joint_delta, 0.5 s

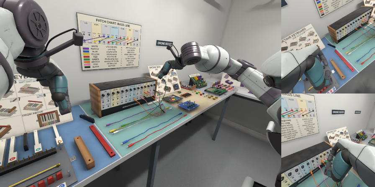R joints 144 49 -84 125 57 -101 131, 739 -153 265, 50 28 -82, 60 -79 9, 0, tips 25 45 133, 27 68 135, 9 56 78. L joints 147 77 -83 111 101 -87 31, 627 383 237, -23 -14 -96, -96 17 21, 8, tips 24 -38 133, 26 -79 135, 9 -55 93. Torso joints 280. Base. Camera 226 441 450, 70 -62 -36, -64 -76 7

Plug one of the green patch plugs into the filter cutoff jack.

R531352294375561349719500t501509496i502490494m500499500 L500499500499500499500499t500500500i499499500m500500500 B500500500
